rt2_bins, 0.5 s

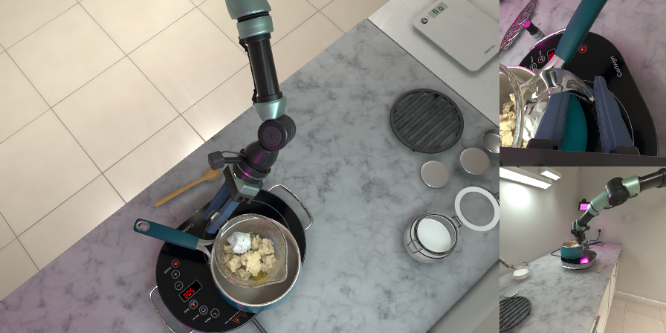R 576 -176 153, 1 -75 -66, -86 33 -39, 26. Camera 847 -249 1089, -31 21 -93, 65 76 -4

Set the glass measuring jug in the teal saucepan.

0 128 128 111 127 131 128 189
